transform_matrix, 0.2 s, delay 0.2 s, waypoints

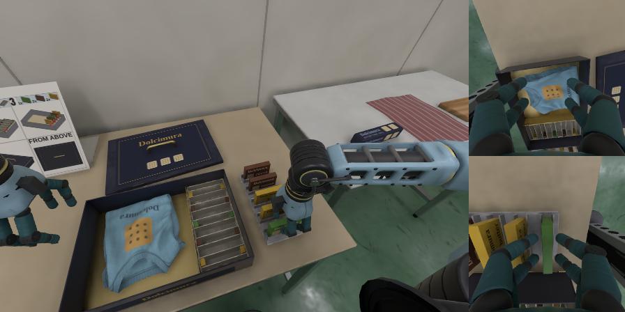R 313 -224 68, 0 0 -100, -100 1 0, 25, tips 18 -21 132, 19 21 131, -19 21 131, -19 -21 131. L 403 263 191, 0 0 -100, 99 -17 0, 59, tips 18 38 131, 19 -38 131, -19 -38 131, -19 38 131. Base. Head -17 46. Camera 129 -24 554, 66 -21 -72, -30 -95 0
right matrix: -0.012 -1.000 -0.003 0.313 -1.000 0.012 -0.001 -0.224 0.001 0.003 -1.000 0.068; gripper: 0.025; thumb: 0.018 -0.021 0.132; index: 0.019 0.021 0.131; middle: -0.019 0.021 0.131; ring: -0.019 -0.021 0.131
left matrix: 0.167 0.986 0.004 0.403 0.986 -0.167 -0.002 0.263 -0.001 0.005 -1.000 0.191; gripper: 0.059; thumb: 0.018 0.038 0.131; index: 0.019 -0.038 0.131; middle: -0.019 -0.038 0.131; ring: -0.019 0.038 0.131
base: 0.000 0.000 0.000
head: -0.303 0.805

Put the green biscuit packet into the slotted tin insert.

right matrix: -0.003 -1.000 -0.009 0.312 -1.000 0.003 0.006 -0.224 -0.006 0.009 -1.000 0.067; gripper: 0.015; thumb: 0.018 -0.015 0.132; index: 0.019 0.016 0.131; middle: -0.019 0.016 0.131; ring: -0.019 -0.016 0.131
left matrix: 0.167 0.986 0.004 0.403 0.986 -0.167 -0.002 0.263 -0.002 0.005 -1.000 0.191
